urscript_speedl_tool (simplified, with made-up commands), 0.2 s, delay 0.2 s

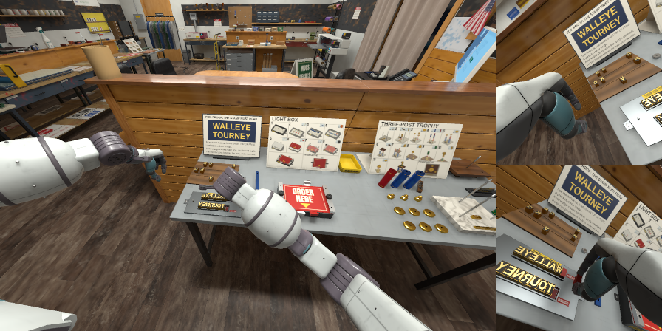R -62 618 474, 0 100 1, 15 -1 99, 7, tips 21 41 153, 23 79 154, 9 56 78. L -394 526 527, 0 100 -1, -7 -1 -100, 15, tips 21 -33 153, 23 -83 155, 9 -54 93. Base. Head 7 42. Camera 688, 0 67 74, 100 0 0

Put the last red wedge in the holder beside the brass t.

right: speedl(in_tool([0.027, -0.026, 0.037, 0.00, 0.00, 0.00]), a=5)
right: rq_move(255)
right: set_thumb([0.000, 0.000, 0.000])
right: set_index([0.000, 0.000, 0.000])
right: set_middle([0.000, 0.000, 0.000])
left: speedl(in_tool([0.000, 0.000, 0.000, 0.00, 0.00, 0.00]), a=5)
left: rq_move(223)
left: set_thumb([0.000, 0.000, 0.000])
left: set_index([0.000, 0.000, 0.000])
left: set_middle([0.000, 0.000, 0.000])
set_base([0.000, 0.000, 0.00])
set_head([0.00, 0.00])
